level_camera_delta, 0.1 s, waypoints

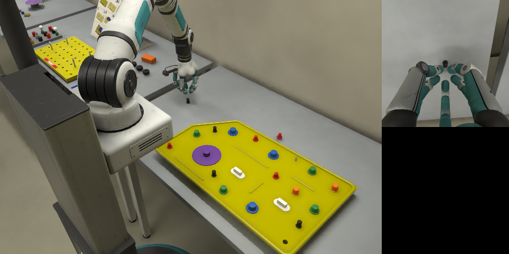R -65 853 1297, 0 100 0, 36 0 93, 24, tips 0 -20 146, 20 -6 146, 12 16 147, -12 16 146, -19 -6 146. Base. Camera 885, -4 64 77, 100 6 0

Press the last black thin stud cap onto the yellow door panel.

R500542500500500501498t500501500i500500500m499498500r500499500l501500500 B500500500
